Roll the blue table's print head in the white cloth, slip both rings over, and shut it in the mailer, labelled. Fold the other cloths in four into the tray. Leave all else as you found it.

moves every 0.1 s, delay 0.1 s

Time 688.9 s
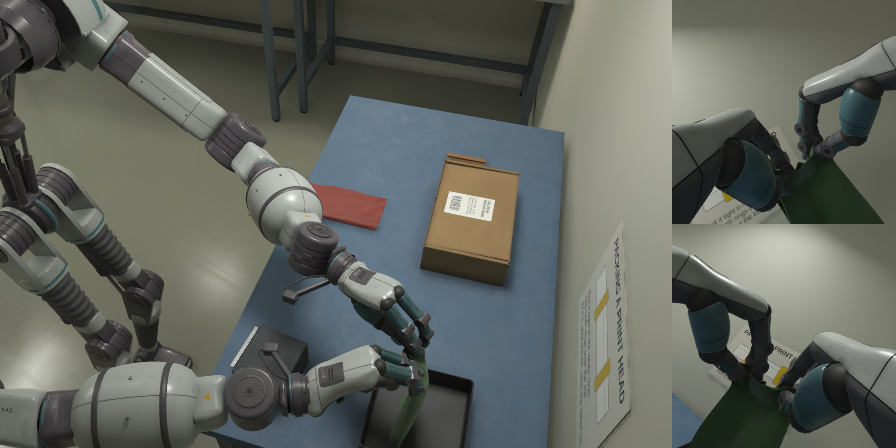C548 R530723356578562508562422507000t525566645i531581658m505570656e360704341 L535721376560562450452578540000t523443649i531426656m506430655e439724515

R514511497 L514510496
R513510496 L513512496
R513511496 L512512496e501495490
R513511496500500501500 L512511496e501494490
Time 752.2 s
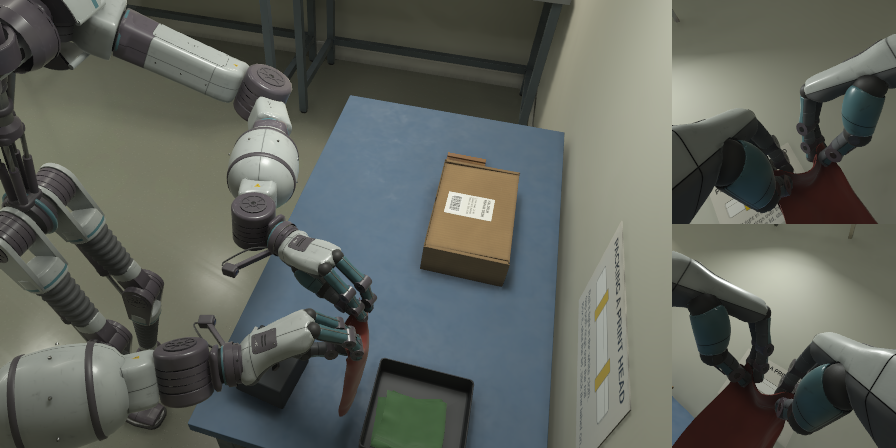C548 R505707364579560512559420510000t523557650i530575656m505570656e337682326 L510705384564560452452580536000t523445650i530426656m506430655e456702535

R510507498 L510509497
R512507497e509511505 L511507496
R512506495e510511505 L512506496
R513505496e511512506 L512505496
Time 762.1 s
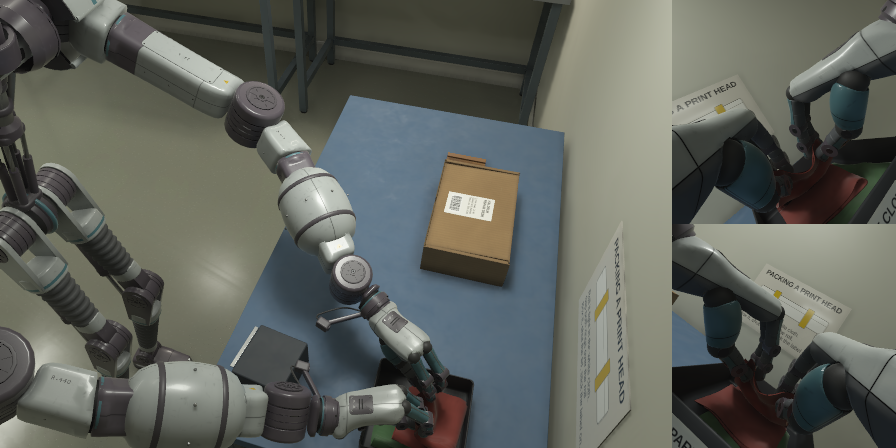C548 R535759356562578500578438500000t523557650i530575656m505570656e377687342 L543757375543578456445562556000t523445650i530426656m506430655e454699511

R496502501500500499500e497502498 L496501500
R498501501 L497502501
hold
hold
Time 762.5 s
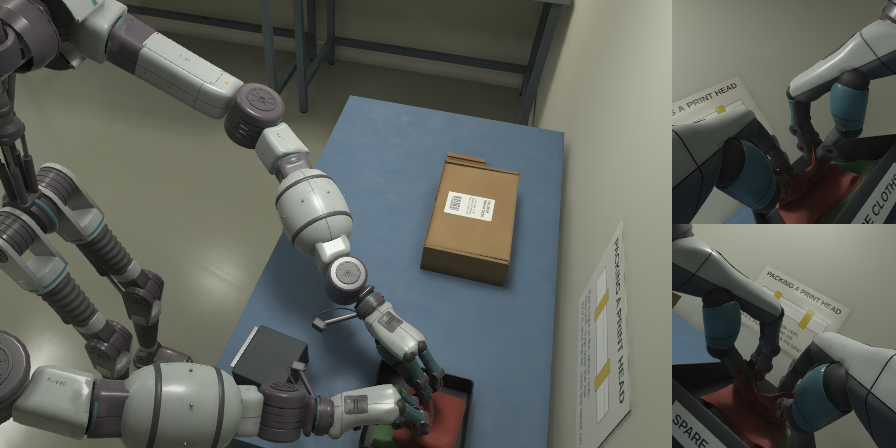C548 R534759356563578500578437500000t523557650i530575656m505570656e377687342 L542758375544578455446563556000t523445650i530426656m506430655e454701512

hold
hold
hold
Rt498485504i500497498m501503499 Lt498515504i500502498m500496499
Rt497478504i500500498m501507498 Lt498521504i500498498m500491499
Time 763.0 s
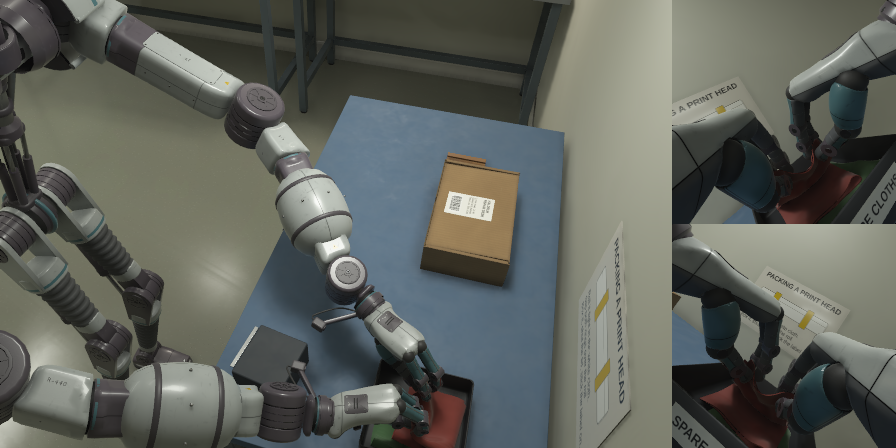C548 R534759356563578500578437500000t523557650i530575656m505570656e377687342 L542758375544578455446563556000t523445650i530426656m506430655e454701512

Rt497472504i500505498m501512498 Lt498527504i500493498m500487500
Rt499483501i500510500m500511500 Lt500516501i500489500m500489501
Ri500512500m500510500 Lt500509499i500489500m500491500
Rt501495499i500511500m499509500 Lt501506499i500489501m500491500
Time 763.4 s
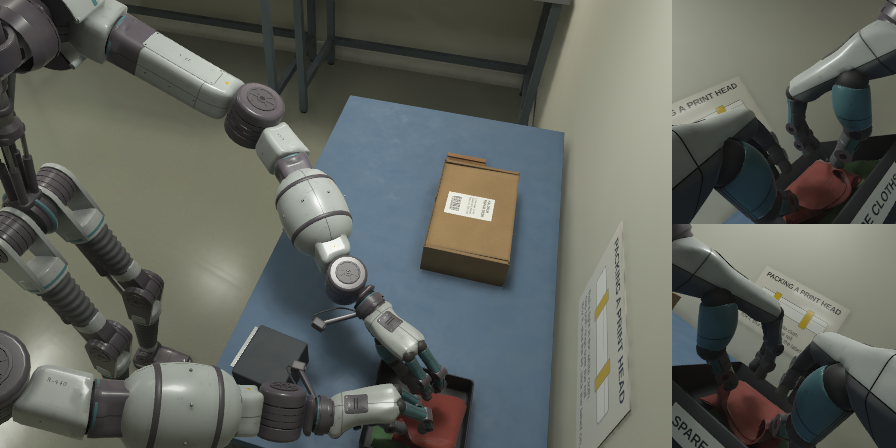C548 R534759356563578500578437500031t521530654i530580654m506582654e377687342 L542758375544578455446563556032t521470654i530418654m506417655e454701512

Rt501493499i500511500m500510500 Lt500506500i500490501m500491500
Lt500505500i500494500
hold
hold
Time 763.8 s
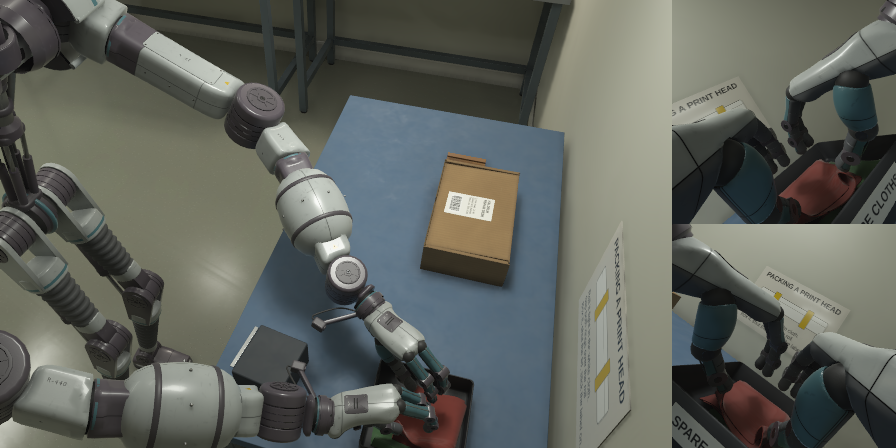C548 R534759356563578500578437500049t521523653i530593654m506593654e377687342 L542758375544578455446563556049t521476653i530408654m506407655e454701512

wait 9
R499499500 L500499500
R499498500 L500498500
R499497500 L499497500
R499497500 L499496500
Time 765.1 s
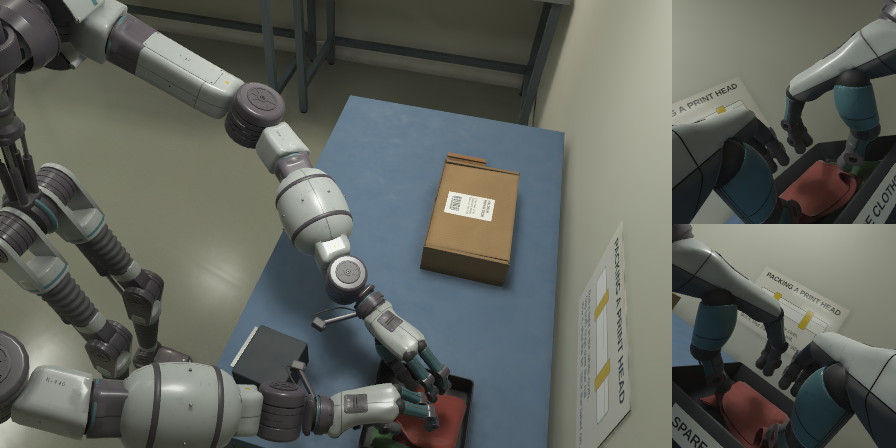C548 R534759356563578500578437500050t521523653i530593654m506593654e376686341 L541757375544578455446563556049t521477653i530407654m506407655e454701512

R499497500 L499496500
R499496500 L500496501e504493502
R499497500 L499496501
R499497500 L499496501
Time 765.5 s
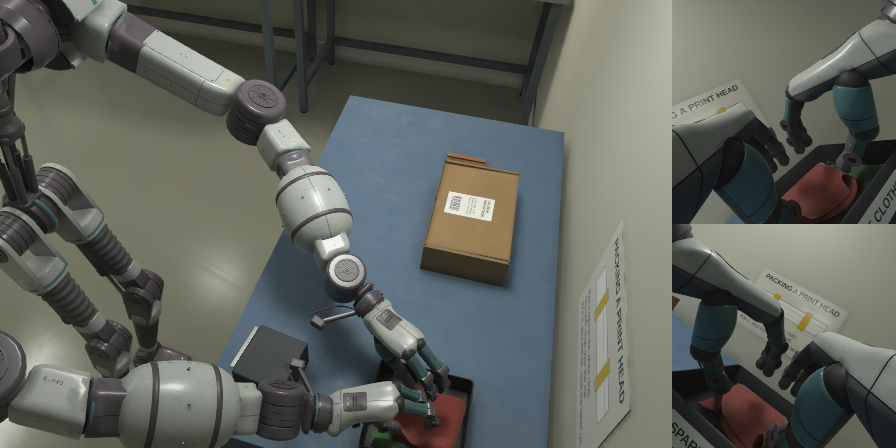C548 R533757356563578500578437500050t521523653i530593654m506593654e376685341 L541755375544578455446563556049t521477653i530407654m506407655e455698513

R499496500 L498497500
R499495500 L499496500
R499495501 L499495500
R499496501 L499496500
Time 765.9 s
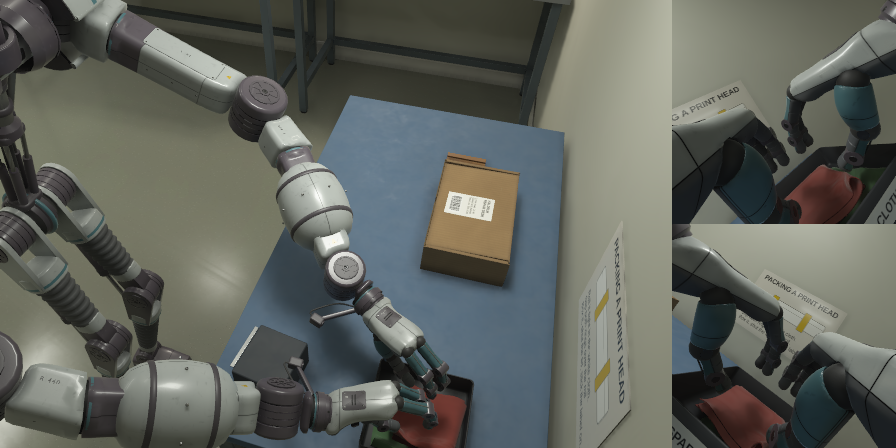C548 R533755356563578500578437500050t521523653i530593654m506593654e376683340 L541754375544578455446563556049t521477653i530407654m506407655e456697514

R499497501 L499497500
R500497500 L500497500
R500498500 L500497500
hold
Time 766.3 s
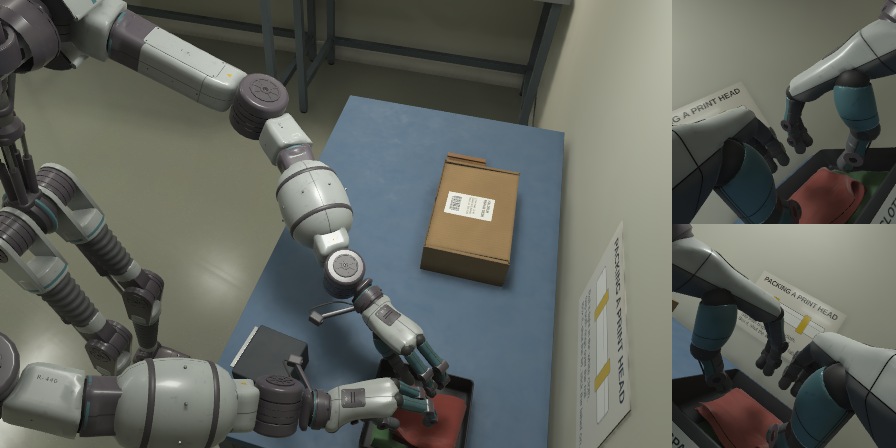C548 R533754357563578500578437500050t521523653i530593654m506593654e376682339 L540753376544578455446563556049t521477653i530407654m506407655e456696515

hold
hold
R499496500t500496500i500504500m500503500 L499496501t500503500i500497500m500497500
R498491499t500493500i500507500m500507500 L499491503t500507500i500493500m500493500
R496483498t500490500i500510500m500510500 L499484506t500510500i500490500m500491500
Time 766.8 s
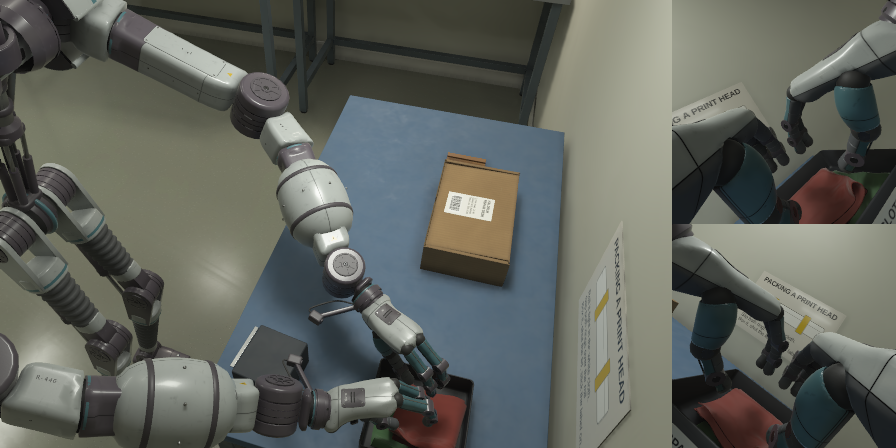C548 R532753356563578500578437500056t521520653i530597654m506596654e375681339 L540751376544578455446563556055t521480653i530404654m506404655e457695516

R494478497t500489500i500511500m500511500e495480491 L498480510t500511500i500489500m500490500
R490475498t500489500i500511500m500511500e492475489 L495474514t500511500i500489500m500489500
R487472500t500489500i500511500m500511500e489473488 L492471517t501511500i500489500m500489500
R482472503500500499500t500489500i500511500m500511500e484474487 L488472522499499499500t501511500i500489500m500489500
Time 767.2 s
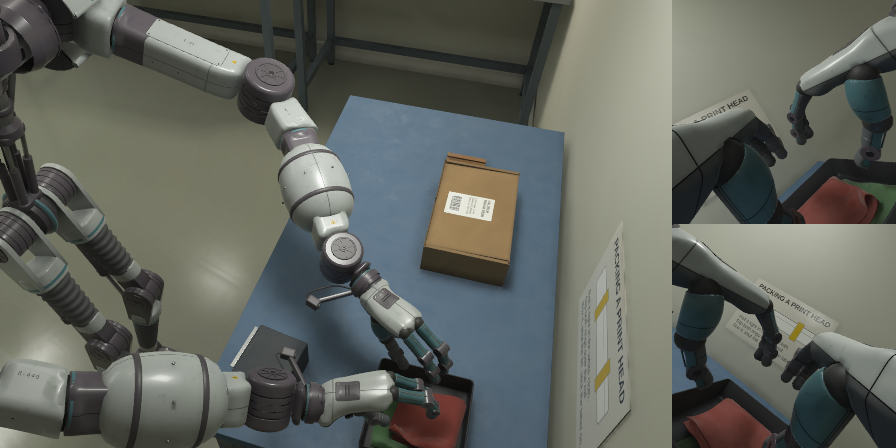C548 R529743356563577500577437500084t521506653i530611654m506610654e372672335 L538741381544578455446563556082t521493653i530390654m506390655e461688524

R478475506t500488500i500511500m500511500e482476487 L484475525499498499500t500512500i500489500m500489500
R474480509500500498500t500488500i500510500m500511500e479481487 L479480528499497499500t500512500i500490500m500489500
R473480511t500489499i500509500m500511500 L477480529499497499500t500511499i500491500m500489499e505491538
R471483513501501498500t500492499m500509500 L475483531499497499500t500509498m500490499e502494539
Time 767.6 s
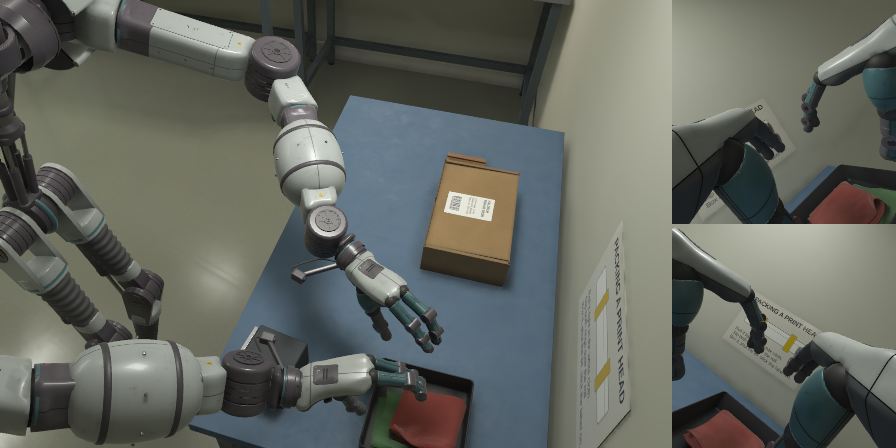C548 R519734359565576499576435500113t521491653i530625655m506625654e364664329 L531732392547576455445565552112t521508653i530376654m506376655e464685539

R470484514501501498500i500505499 L475484532499497499500i500494499e500496538
R470485514500500498500 L475484533498497498500m500497500e498498537
R470484514500500498500 L474484532498497498500e497498536
R470485514500500498500 L474485532499497498500e497498534
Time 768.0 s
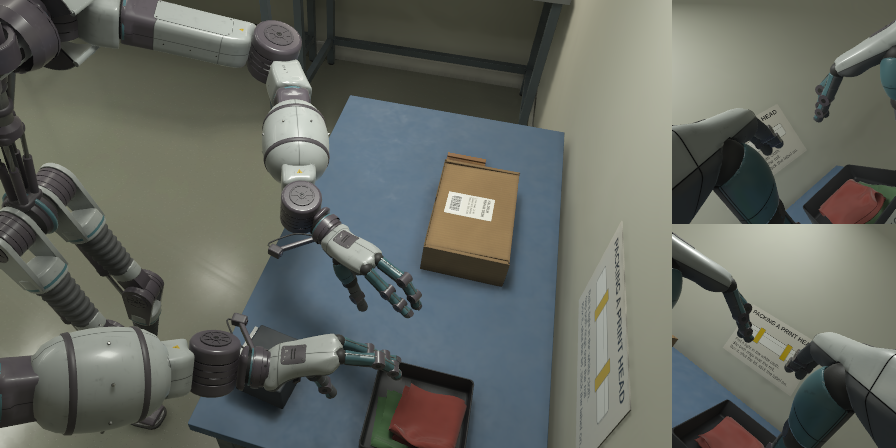C548 R507727364567574498574433499119t521487652i530630654m506630654e354659325 L520726405551574456444568548119t521514651i530370653m506370654e463684554

R470484514500501498500 L475484532499497499500e496498533
R470485514500501498500 L475485532499496499500e495498532
R471485514501500498500 L475485532499496499500e494498531
R471487515500500498500 L475487533499496498500e492498531
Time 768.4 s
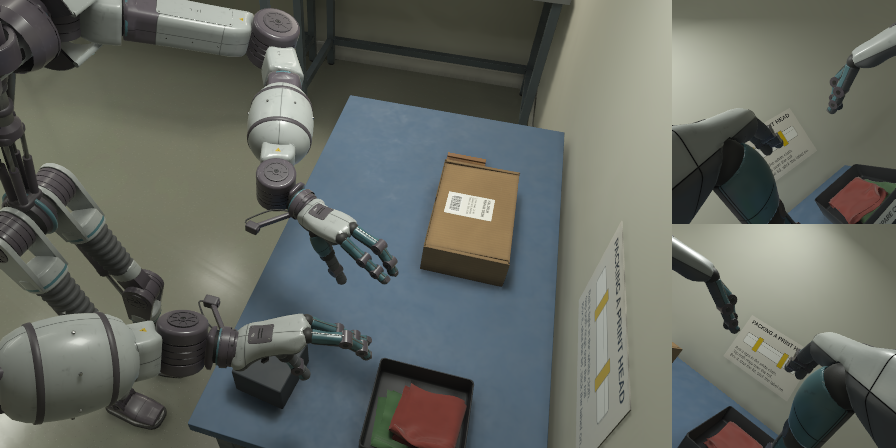C548 R495721370569572498572430498119t521487652i530630653m506630654e344657322 L510719418555572457443569544119t521514651i530370653m506370654e461683567

R471489515500501498500 L476490534499497498500e491499532
R472491518500501498500 L476492535499497498500e490500532
R472494518500501498500 L477495536499496499500e489501532
R473495520500501498500 L478495537499496499500e488501532
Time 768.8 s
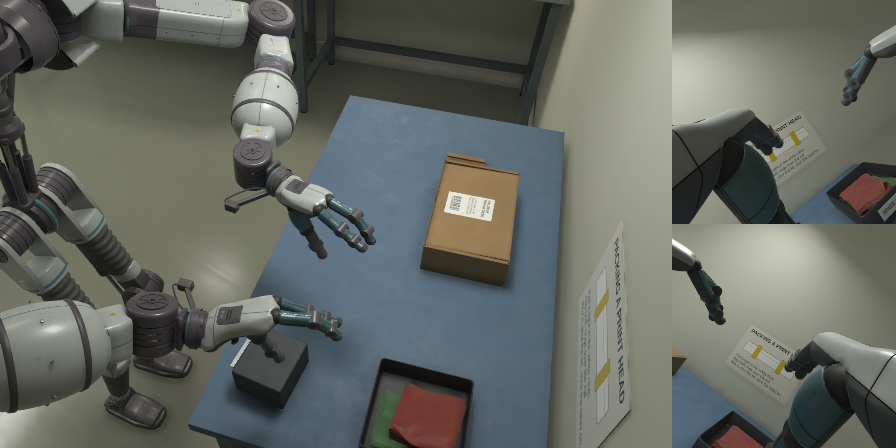C548 R484717377572570497570428497119t521487652i530630653m506630654e336656321 L500716432558570458443572541119t521514651i530370653m506370654e457683580

R472496519500502498500 L478496538499496499500e487500532
R472498520 L478499538500496499500e486502532
R473496520500502498500 L478498538499496498500e484501532
R473496520500502498500 L479496538499496498500e483499532
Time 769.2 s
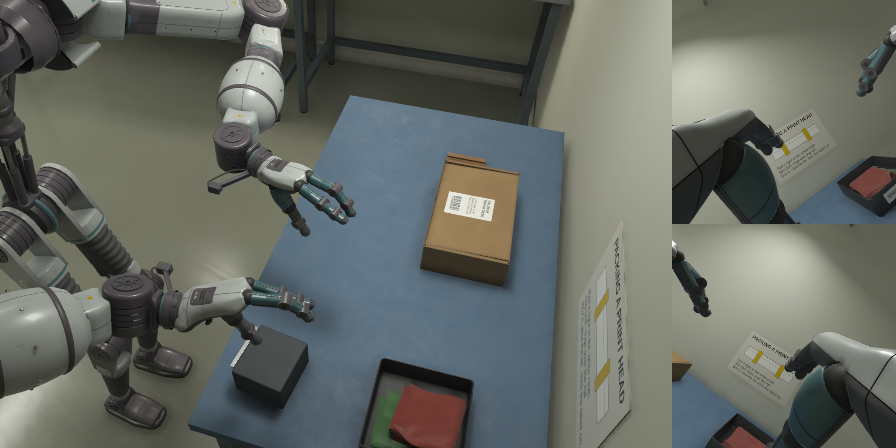C548 R473715384573568494568427495119t521487652i530630653m506630654e331657320 L492714447562568460443573537119t521514651i530370653m506370654e451683593

R472498520 L478498538499497498500e482499532
R472498520500501498500 L479498538500497499500e482499531
R473497519500502498500 L479498538500496499500e481498531
R474497519500502498500 L479497536499496499500e480497529
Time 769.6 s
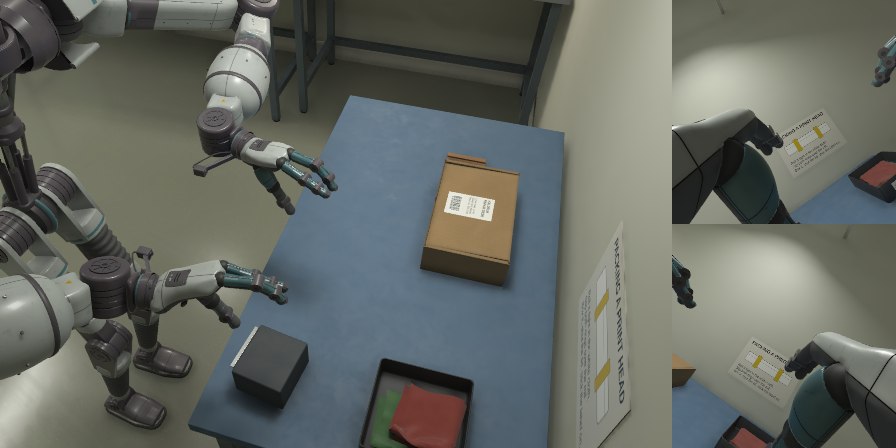C548 R461714392575566493566425494119t521487652i530630653m506630654e327658320 L483713462565566463442575533119t521514651i530370653m506370654e444683606

R476497518 L480497534499496498500e480497527
R478498516500501499500 L483499529e482497524
R483499513500501499500 L486500524500498499500e485498520
R488499509500501499500 L491499517500498499500e489498514
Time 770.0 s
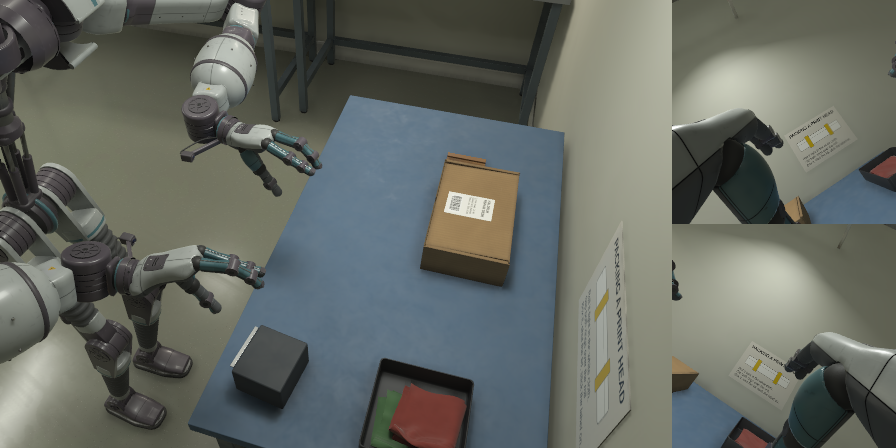C548 R452713399576565491564424493119t521487652i530630653m506630654e326660320 L476711475567565464443576530119t521514651i530370653m506370654e436681616

R492499506 L494499512e493498509
L497499505500499500500
hold
hold
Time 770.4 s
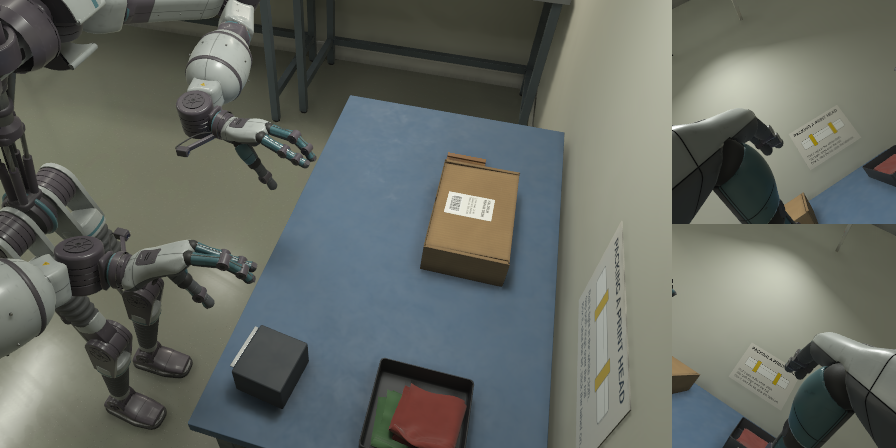C548 R450713400576564491564423492119t521487652i530630653m506630654e326660320 L474711478568564465443577529119t521514651i530370653m506370654e435681618

L501500500
hold
hold
hold
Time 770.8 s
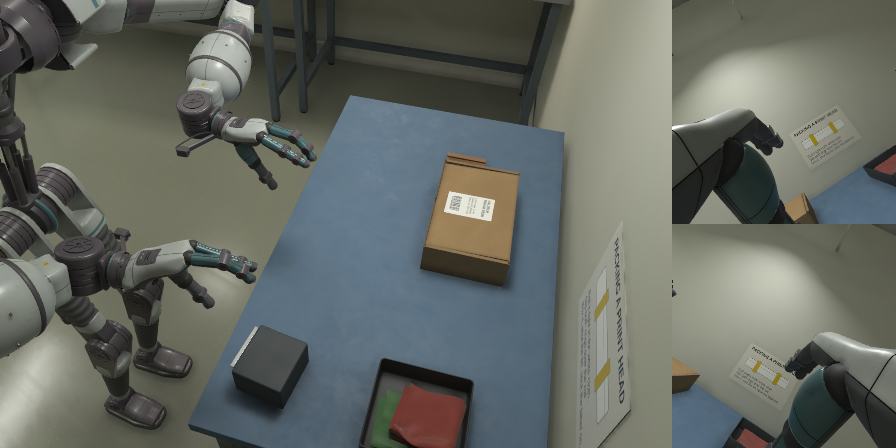C548 R450713400576564491564423492119t521487652i530630653m506630654e326660320 L474711478568564465443577529119t521514651i530370653m506370654e435681618

hold
hold
hold
hold
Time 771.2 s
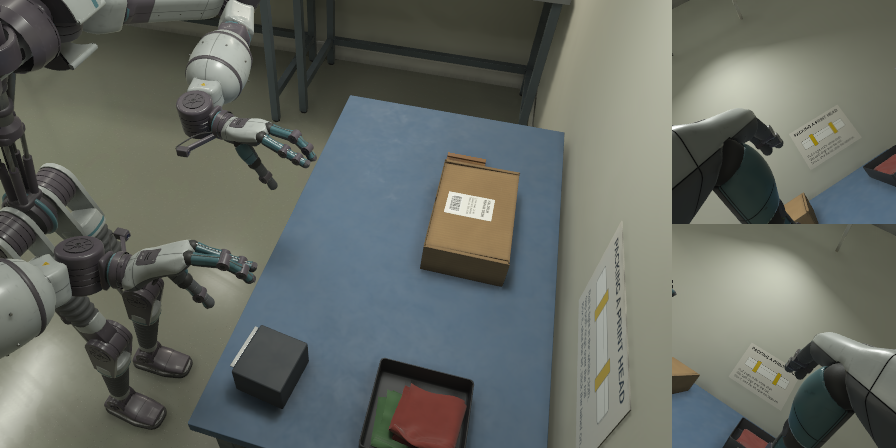C548 R450713400576564491564423492119t521487652i530630653m506630654e326660320 L474711478568564465443577529119t521514651i530370653m506370654e435681618

hold
hold
hold
hold
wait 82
done
